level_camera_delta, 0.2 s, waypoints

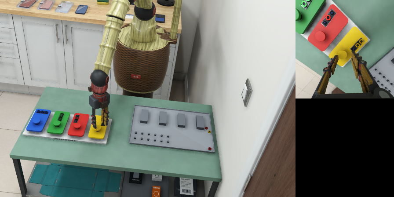R -143 1131 1204, 0 100 0, 76 0 65, 46. Base. Camera 1220, 6 62 78, 100 -9 0

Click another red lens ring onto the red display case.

R580490520501465500529 B501499500
